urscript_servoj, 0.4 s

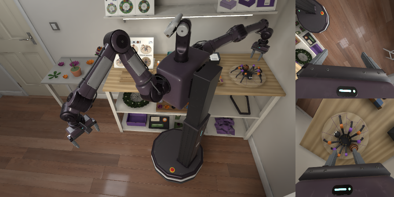R joints 61 123 -118 32 -73 52 102, -185 -768 200, 0 0 -100, 99 -14 0, 50. L joints 156 8 94 112 40 51 127, 191 587 320, 0 0 -100, 0 100 0, 110. Torso joints 729. Base. Camera -348 648 1031, 49 -46 -74, -74 -67 -7
servoj([1.0674, 2.1398, -2.0601, 0.5523, -1.2668, 0.9153, 1.7744]) # right
rq_move(139) # right
servoj([2.7174, 0.1373, 1.6343, 1.9607, 0.6955, 0.8935, 2.2151]) # left
rq_move(0) # left
set_torso([0.729])
set_base([0.000, 0.000, 0.0000])

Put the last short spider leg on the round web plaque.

halt
